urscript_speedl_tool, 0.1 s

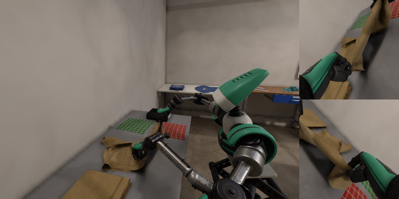R 75 495 1042, -16 99 0, -99 -16 0, 0, tips 14 43 122, 19 59 125, 4 58 126, -13 52 121, -28 53 109. L -46 549 700, -7 99 8, 59 11 -80, 0, tips 15 -50 120, 20 -62 126, 4 -48 123, -12 -50 122, -27 -52 109. Base. Camera 681, 0 29 96, 100 1 0

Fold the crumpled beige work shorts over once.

speedl(in_tool([0.020, -0.091, 0.068, 0.14, -0.01, -0.03]), a=5) # right
rq_move(255) # right
set_thumb([0.000, 0.000, 0.000]) # right
set_index([0.000, 0.000, 0.000]) # right
set_middle([0.000, 0.000, 0.000]) # right
set_ring([0.000, 0.000, 0.000]) # right
set_little([0.000, 0.000, 0.000]) # right
speedl(in_tool([0.034, 0.043, 0.056, -0.04, 0.00, 0.12]), a=5) # left
rq_move(255) # left
set_thumb([0.000, 0.000, 0.000]) # left
set_index([0.000, 0.000, 0.000]) # left
set_middle([0.000, 0.000, 0.000]) # left
set_ring([0.000, 0.000, 0.000]) # left
set_little([0.000, 0.000, 0.000]) # left
set_base([0.000, 0.000, 0.00])
